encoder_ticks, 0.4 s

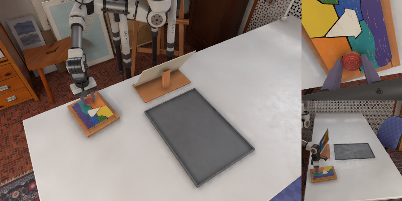R joints 115 102 -106 103 -81 72 -24, 445 -457 52, 0 0 -100, 16 -99 0, 38. Torso joints 576. Base. Camera 1191 -417 852, -60 24 -77, 38 93 -1
3358,3214,847,3224,1127,2868,1776,38,576,0,0,2048

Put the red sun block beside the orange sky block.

3356,3210,842,3222,1122,2864,1778,53,576,0,0,2048
